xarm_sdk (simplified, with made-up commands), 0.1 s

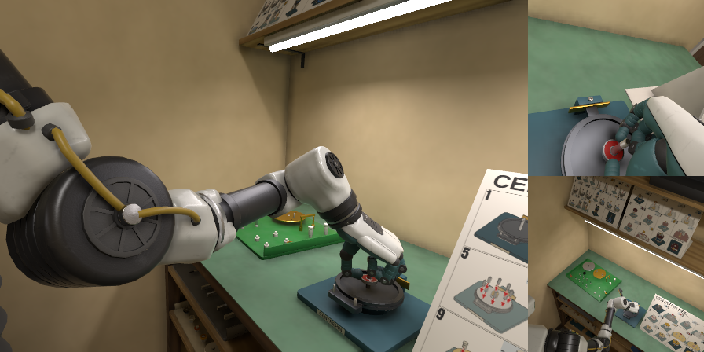R 496 -497 52, 14 4 -99, 26 -97 0, 12, tips 17 27 107, 18 64 109, 6 44 68, -10 41 60, -21 40 54. Base. Camera -13 -530 323, 88 43 -19, 44 -90 4
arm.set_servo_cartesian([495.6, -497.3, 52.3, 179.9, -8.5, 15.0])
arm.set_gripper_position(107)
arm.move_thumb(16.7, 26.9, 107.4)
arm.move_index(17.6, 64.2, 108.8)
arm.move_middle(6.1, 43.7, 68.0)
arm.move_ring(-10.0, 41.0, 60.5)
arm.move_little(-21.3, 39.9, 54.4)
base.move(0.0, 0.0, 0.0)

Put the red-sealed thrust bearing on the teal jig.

arm.set_servo_cartesian([495.9, -498.2, 45.6, 179.9, -8.5, 15.0])
arm.set_gripper_position(0)
arm.move_thumb(17.1, 29.6, 105.9)
arm.move_index(17.8, 60.8, 106.9)
arm.move_middle(6.1, 43.7, 67.5)
arm.move_ring(-10.1, 41.1, 60.7)
arm.move_little(-20.6, 39.9, 55.0)
